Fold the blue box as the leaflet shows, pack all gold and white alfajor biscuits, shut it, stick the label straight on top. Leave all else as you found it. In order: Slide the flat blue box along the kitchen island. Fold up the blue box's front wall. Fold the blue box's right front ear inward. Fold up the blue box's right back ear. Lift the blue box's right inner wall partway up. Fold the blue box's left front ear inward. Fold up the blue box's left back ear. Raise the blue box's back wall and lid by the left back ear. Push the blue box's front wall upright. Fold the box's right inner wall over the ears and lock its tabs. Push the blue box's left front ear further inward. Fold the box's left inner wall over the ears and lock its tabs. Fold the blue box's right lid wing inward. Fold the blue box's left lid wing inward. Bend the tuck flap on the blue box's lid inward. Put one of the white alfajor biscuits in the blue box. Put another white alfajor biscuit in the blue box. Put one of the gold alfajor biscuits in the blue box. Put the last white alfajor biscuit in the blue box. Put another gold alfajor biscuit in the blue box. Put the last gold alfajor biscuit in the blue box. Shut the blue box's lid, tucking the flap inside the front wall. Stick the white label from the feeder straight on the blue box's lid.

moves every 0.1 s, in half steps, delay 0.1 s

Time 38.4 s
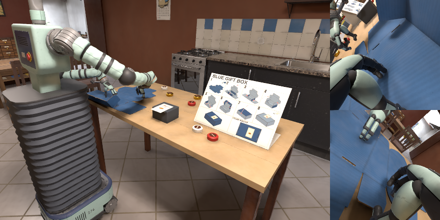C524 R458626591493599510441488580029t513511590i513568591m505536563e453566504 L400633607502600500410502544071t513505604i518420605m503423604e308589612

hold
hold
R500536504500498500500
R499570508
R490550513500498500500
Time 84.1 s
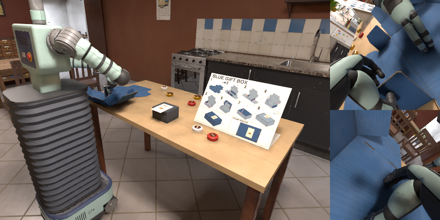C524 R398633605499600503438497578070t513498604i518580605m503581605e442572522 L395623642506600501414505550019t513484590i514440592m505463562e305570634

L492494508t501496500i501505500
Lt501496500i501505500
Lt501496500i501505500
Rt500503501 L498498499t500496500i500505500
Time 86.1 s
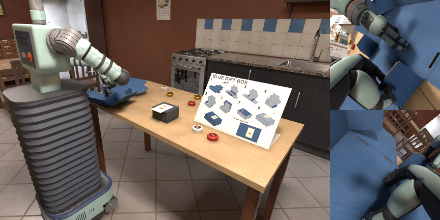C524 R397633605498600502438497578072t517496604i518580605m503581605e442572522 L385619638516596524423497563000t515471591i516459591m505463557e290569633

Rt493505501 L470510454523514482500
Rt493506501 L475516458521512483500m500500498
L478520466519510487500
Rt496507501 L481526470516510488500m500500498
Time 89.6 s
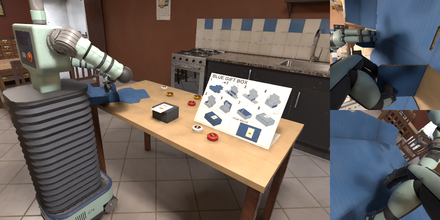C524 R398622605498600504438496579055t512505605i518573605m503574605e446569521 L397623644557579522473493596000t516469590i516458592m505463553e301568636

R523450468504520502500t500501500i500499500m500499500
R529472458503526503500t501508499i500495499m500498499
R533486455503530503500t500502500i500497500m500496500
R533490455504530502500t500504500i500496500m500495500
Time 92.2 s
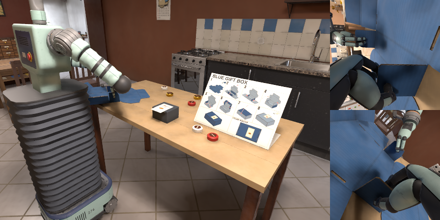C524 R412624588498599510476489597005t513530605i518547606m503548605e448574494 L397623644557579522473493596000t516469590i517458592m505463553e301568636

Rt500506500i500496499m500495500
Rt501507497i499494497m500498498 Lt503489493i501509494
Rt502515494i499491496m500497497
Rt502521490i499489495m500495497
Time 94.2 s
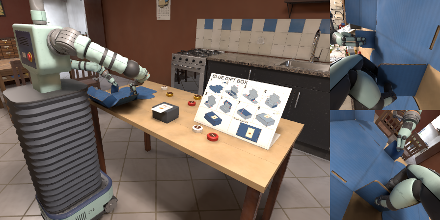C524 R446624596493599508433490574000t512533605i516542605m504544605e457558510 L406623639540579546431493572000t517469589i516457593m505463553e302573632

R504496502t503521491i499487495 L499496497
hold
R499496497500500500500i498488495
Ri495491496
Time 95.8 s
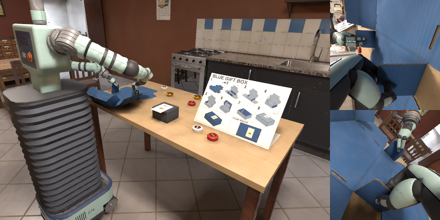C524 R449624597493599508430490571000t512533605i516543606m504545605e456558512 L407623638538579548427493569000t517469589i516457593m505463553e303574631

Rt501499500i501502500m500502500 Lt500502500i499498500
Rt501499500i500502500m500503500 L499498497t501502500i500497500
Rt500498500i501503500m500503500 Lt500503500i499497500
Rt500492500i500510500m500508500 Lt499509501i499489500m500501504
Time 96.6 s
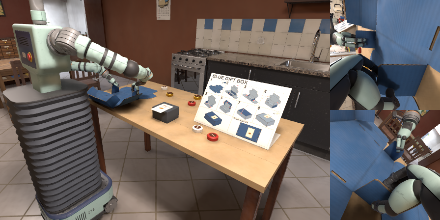C524 R449623597493599508430490571026t513520605i518559606m504559605e457558512 L407622638538579548428493569011t515478590i514445592m505464557e303574631

Rt500483499i500516499m500517499 Lm500499507
Rm500510500 Lm500499506
Lm500500505
Ri500502500 L497500501m500500503
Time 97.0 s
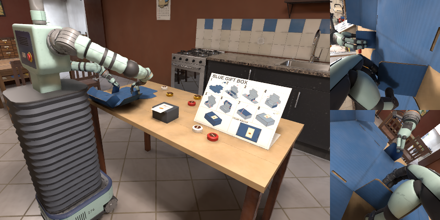C524 R449624597493599508430490571067t513500604i518579605m504579605e456558513 L407622638538579548428493569010t515476590i514444592m505463565e303574631

Li500501499m500500503
hold
Lm500501501
R498484499 L497498503494498504500i501502499m500501500
R498458499 L498498505484496512500i501503499m500501499
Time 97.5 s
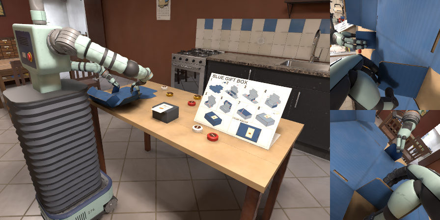C524 R449623597493599508430490571070t513498604i518581605m504581605e457558512 L407623638538579548428493569010t515476590i514444592m505463567e303574631

R494442499 L497498507477496518500
R482442501498502499500 L496496509474496519500m500500498
R462458501496506498500 L496494509475496517500i500502499
R442480498496508498500 L496494509475496517500m499500498
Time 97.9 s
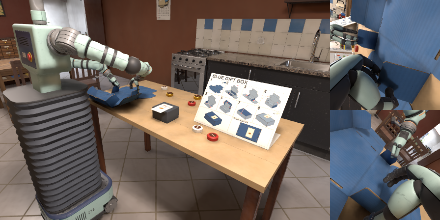C524 R447613598494600507430490571070t513498604i518581605m504581605e460553510 L406623639527590535426496567009t515476590i515445592m505464566e307570634

R428492499495510496500e505482504 L495496507474496519500m499499498
R426498500495510496500e503482512 L495496507474496519500m500499498
R425502502495510496500 L496498509475496517500m500499498
R427506503495510498500 L499498508475496517500i499500500
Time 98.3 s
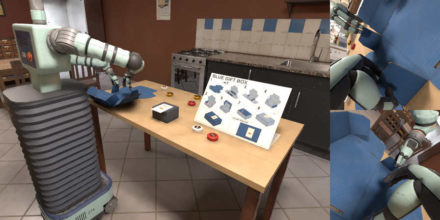C524 R433611597497600504436495576070t513498604i518581605m504581605e461548510 L405622640513598517424499565009t515476590i515446591m505463562e313565637

R429510504496510498500 L497498507480496515500
R430520504498508499500 Li499499500
R434528506500508500500 L498498499
R436534507500508500500 Li500499500
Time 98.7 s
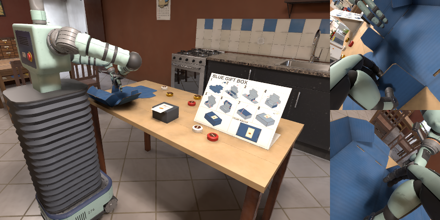C524 R417614598499600501441498581070t513498604i518581605m504581605e460549516 L404622641504600504423500564009t515476590i515446591m505463560e318563637

R452548505 Lm500500501
R477566503 Lm500500502
R494570499
R502556496
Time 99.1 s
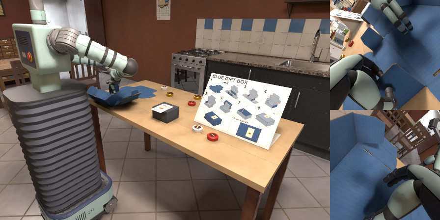C524 R407626600499600501444499583070t513498604i518581605m504581605e454559519 L404622641504600504423500564009t515476590i515445591m505463561e318563637

R501534498 Lm501500502
R499514497
hold
Rt500503501m500501501
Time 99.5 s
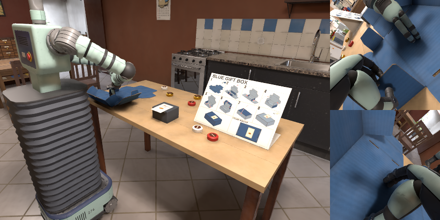C524 R407633600499600502444498583072t513496604i518581605m504580605e451563520 L404622641504600504423500564010t515476590i515445591m506463563e318563637

hold
Rm500502501 L498500510t500496500m499500500
Rt500504501 L493500525500502500500
L492500529
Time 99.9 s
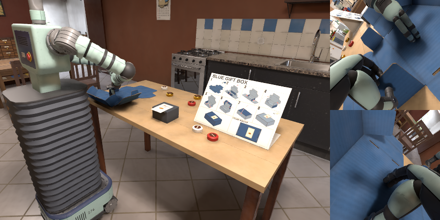C524 R407633600500600501444499583071t512497604i518581605m503580605e451563520 L403622642504600504423500564008t515474590i515444591m505463562e318563637

L496502518499502502500
Rt501504501 Lt500499501
Rm500502501 L499506502t500501501
Lt500500499i501504499m500500501
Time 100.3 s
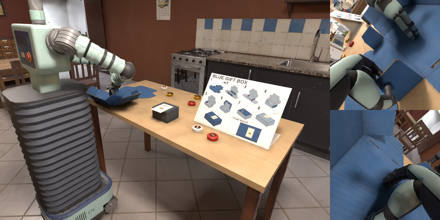C524 R407633600500600501444499583071t512497605i518581605m503580605e451563520 L403622645504600503424501565006t515472590i515444592m505463561e319563637

Lt500495496i501509496m500500499
Lt501489493i502513493m500500498
Rt501505500 Lt501489494i502513493m500500498
Lt501491497i502511495m500500498
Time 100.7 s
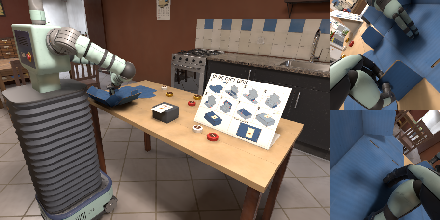C524 R407633600500600501444499583071t513497605i518581605m503580605e451562520 L403622645504600503424501565000t515466586i516452588m505464557e319563637

L497502501502500501500t501493498m500500498
Lt501492498i502509497
Rm500502502 Lt501492497i502510496m500500498
Rt501506501 L500504500t501491496i501511494m500499498
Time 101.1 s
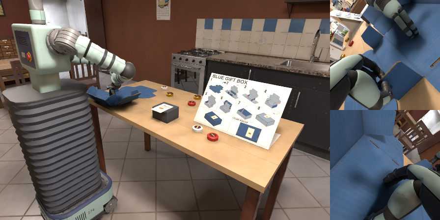C524 R407633600500600502444498583071t513497604i518581605m503581605e451563520 L403622645504600504424500565000t515465587i518452590m505464555e319563637

Li499512493
hold
hold
hold
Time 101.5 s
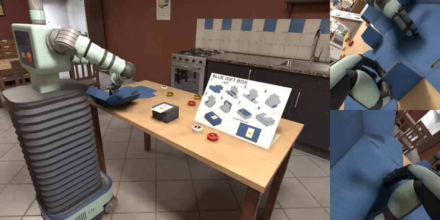C524 R407633600499600502444498583071t513498604i518581605m503581606e451563520 L403622645503600504424500565000t514465587i517452590m505463553e319563637

Rt501506501m500502501
hold
hold
Lt503491496
Rt501507501
Rm500502500
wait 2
Rt501507502 L493498497503502497500
L487492490510504493500
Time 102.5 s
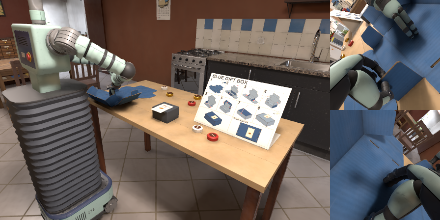C524 R407633600500600502444499583071t513497604i518581605m504581605e451562520 L403622645504600505424500565000t515465587i517453590m505463553e319563637

L481488479513506490500t503490495i501513492
Rm499502501 L472486470518510488500
Rt500508501 L466490463522512486500
Rt500506501i500496501m499499501 L461494459521512481500
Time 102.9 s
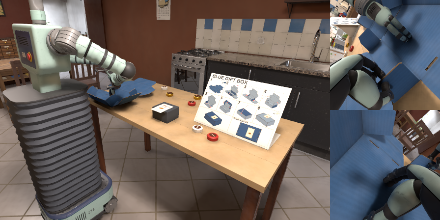C524 R407633600500600501444499583071t513497605i518581605m504580605e451562520 L399619641512598517427498569000t514465588i516453591m505463553e310563639

Rt500511501i500492501m499496500 L458502455522512479500
Rt500518501i499488501m500493500 L458512455524514480500t503488494
Rt500519501i499489500 L461520459521514481500
L466526463519514482500
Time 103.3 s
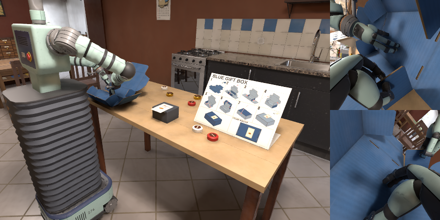C524 R407633600500600501444499583068t512497605i517577606m503578605e451562520 L391618633529590532433496575000t515466589i516453591m505462552e295566636

Rt501515501i500494501m500498501 L474526469516512483500
Rt501511501i500498501m500501501 L482526477515510487500
Rt501508500i501500500m500502500 L486522483511508490500
Rt501505500i501501500m500503500 L490518489508506491500
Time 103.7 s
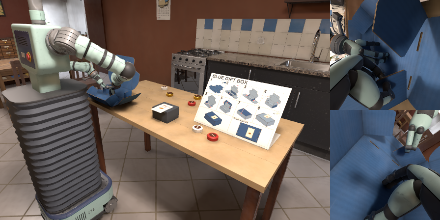C524 R407633599499600501444498583064t512499605i517575606m504576605e451562520 L386623627542582540439493579000t516466589i516453591m505462552e285571631

Rt501504500i501502499 L496510494
Rt501503501i500503500
Rm500503501
Rt501502500i500504500m500503500
R501506498m500503500
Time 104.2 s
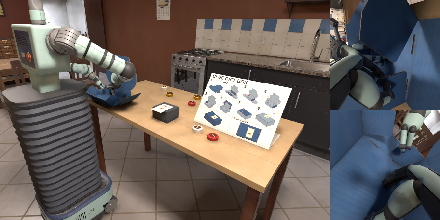C524 R407633600499600501444499583065t512498605i517575606m504577605e451562520 L385624626546579541440493580000t516466589i516453591m505462552e282572628

R500470496t500501500i500505499m500504500
R494426489t500498500i500506499m500504500 L500502500
R484410467506498496500t500496500i500504500m500503500
R474420440510496491500
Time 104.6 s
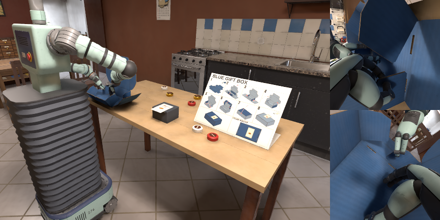C524 R407625599499600501444499583069t512499605i517580605m504580605e454559519 L385625626546579541440493580000t516465589i516453591m505462552e282572628

R467440420514494489500
R462460407515492487500
R459472403514492489500 L500500496
R460480402511494490500
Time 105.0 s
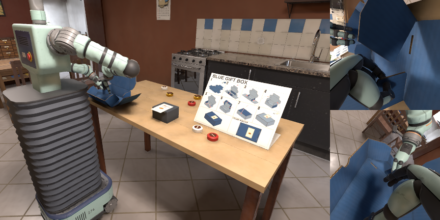C524 R400612583508599512441495580074t512496605i517582606m504582605e458558505 L385625626546579541440493580000t516465589i516453591m505462552e282572628

R463494401508496492500
R465514406
R475542432
R489562465
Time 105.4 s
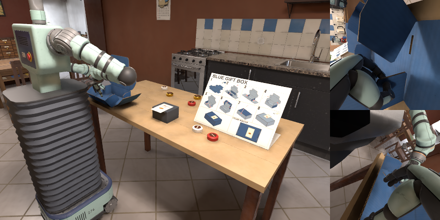C524 R393611562512597519438493578074t513496605i517582606m504582605e456563486 L385625626546579541440493580000t516465589i516453591m505462552e282572628

R506554496
R522534520
R529514533
R533500539 L499500497503500499500
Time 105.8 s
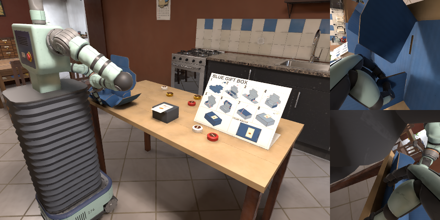C524 R394623560512598518438493578074t513496605i517582606m504582605e453566483 L385625626546579541440493580000t516465589i516453591m505462552e282572628

R530494535 L499500497509502489500e487516481
R525490527m499501500 L498500495516502479500
R514492513 L499500493518500475500
R503494503 L499500493520502474500
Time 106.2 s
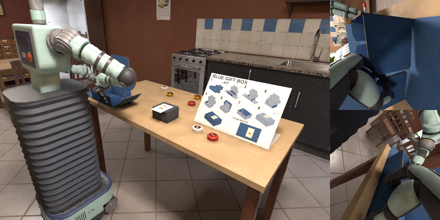C524 R400622568512598518438493578074t513496605i517582606m504582605e456562488 L385625626552572545440493580000t516466589i516453591m505462553e279575625

Rm499501500 L499500493520502474500
L497500492519500476500
L498500495514500484500t502487491
hold
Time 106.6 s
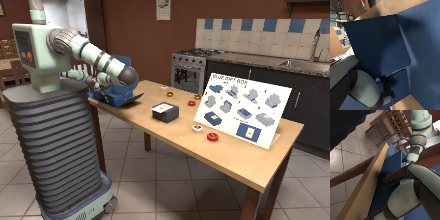C524 R401622568512598518438493578074t513496605i517582606m503583605e457562489 L385624625564555554439493579000t516466590i516454591m505462553e274579617

hold
R509492465499500502500t500503500i500499500m500497500
R520486430500502504500t500505500i500496500m500495500
R541484422500504509500 L499498497
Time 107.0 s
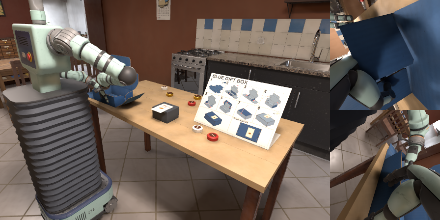C524 R402621565512598518438493578073t513496605i517582606m503583605e457560486 L385624625565553555439493579000t516466590i516454591m505462553e274580617

R561482426501504513500t500504500i500497500m501496500
R568482429500502515500t500503500m501498500
R567484431498502514500t501517500i500491501m500494500
R563484436498504514500t500501500i501500500m500499500
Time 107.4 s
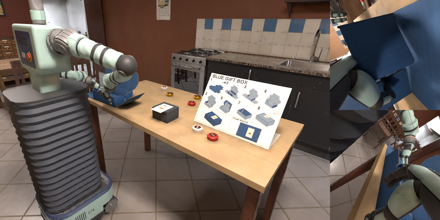C524 R414618549504598518441487579063t513502605i517578606m504577605e460542469 L385624625565552555439493579000t516466590i516454591m505462553e274580617

R561484442499504513500t500497500i500500499
R565484441500506511500i500503499m500502500e514392528
R574482436501506513500e501410518
R577490444506508516500m500501500e492456492 Lt502486490i502511493
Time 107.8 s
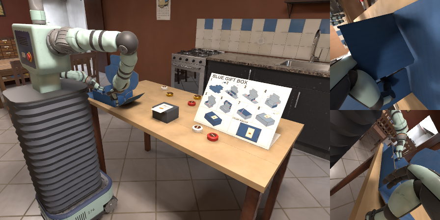C524 R428614535495598518445482581060t513504605i518576605m504576605e463518469 L385624625565552555439493579000t516466590i516454591m505462553e274580617

R577506464512512516500e493504482
R574512500516510514500e503528497
R566508540514506508500e513532530
R557504564511502505500
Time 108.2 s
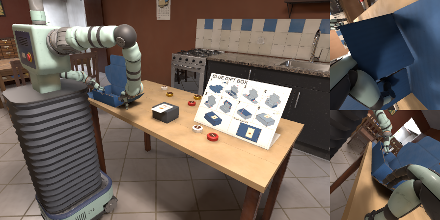C524 R444615529485595528454468583062t513502605i518576605m503577605e462516467 L385624625565552555439493579000t516466590i516454591m505462553e273580617

R553504574511500505500
R538502554507500503500
R516498524
R502498505501502498500
